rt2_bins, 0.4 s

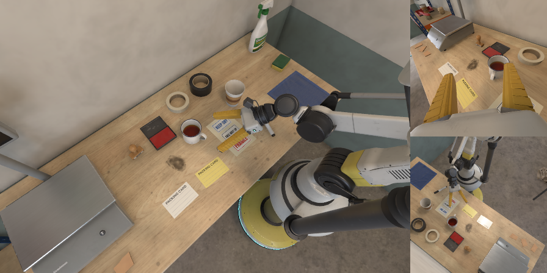R 411 209 167, 49 67 -55, 81 -59 1, 111. Camera 168 476 842, 34 -30 -89, -66 -75 0

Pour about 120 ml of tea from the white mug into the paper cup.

0 157 115 107 122 134 84 0
